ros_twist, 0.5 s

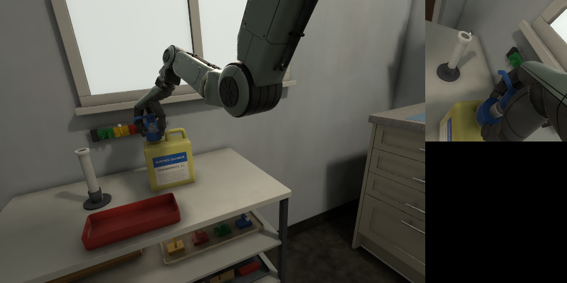R 695 -25 214, 0 0 -100, 88 47 0, 47, tips 20 22 149, 31 88 150, 8 89 150, -14 51 68. Camera 2 300 414, 71 -62 -33, -68 -73 -8

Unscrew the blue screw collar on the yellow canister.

twist: {linear: {x: -0.001, y: 0.000, z: 0.000}, angular: {x: 0.00, y: 0.01, z: -0.25}}
gripper: {position: 0.052}
thumb: {thumb_x: 0.000, thumb_y: -0.023, thumb_z: 0.002}
index: {index_x: 0.001, index_y: 0.015, index_z: 0.001}
middle: {middle_x: 0.000, middle_y: 0.015, middle_z: 0.002}
ring: {ring_x: 0.000, ring_y: 0.000, ring_z: 0.000}
